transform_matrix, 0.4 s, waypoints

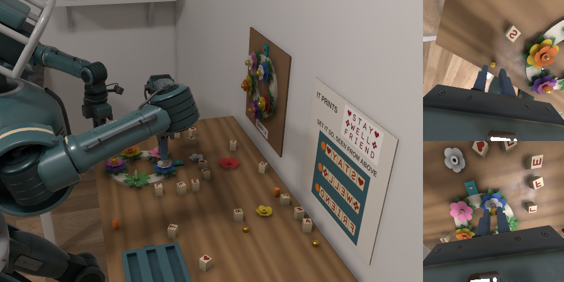R 419 57 69, -1 0 -100, -18 -98 0, 15. L 289 271 51, -1 0 -100, 17 -99 0, 25. Base. Camera 28 -1060 753, 39 79 -48, 90 -43 1
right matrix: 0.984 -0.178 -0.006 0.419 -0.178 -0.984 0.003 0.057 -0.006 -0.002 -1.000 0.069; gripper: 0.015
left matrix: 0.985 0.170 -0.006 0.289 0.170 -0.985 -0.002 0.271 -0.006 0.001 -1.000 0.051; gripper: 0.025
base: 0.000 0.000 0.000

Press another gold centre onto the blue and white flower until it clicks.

right matrix: 0.984 -0.177 -0.005 0.420 -0.177 -0.984 0.003 0.056 -0.006 -0.002 -1.000 0.063; gripper: 0.010
